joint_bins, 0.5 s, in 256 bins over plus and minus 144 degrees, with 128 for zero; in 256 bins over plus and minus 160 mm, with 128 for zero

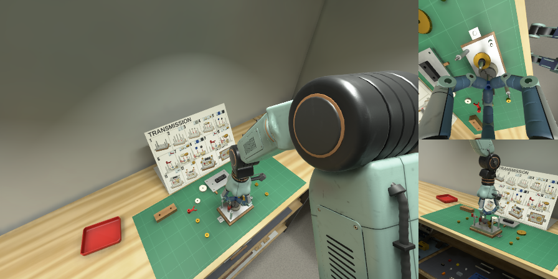R joints -7 24 116 -2 32 -149, 417 56 84, 0 0 -100, -93 38 0, 9, tips 0 -12 132, 11 6 132, -11 6 131. Torso joints 269. Base. Camera 57 201 724, 75 -8 -66, -11 -99 0

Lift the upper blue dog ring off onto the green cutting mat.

123 125 130 127 129 134 0 128 129 127 127 127 127 129 128 128 128 128 128 128
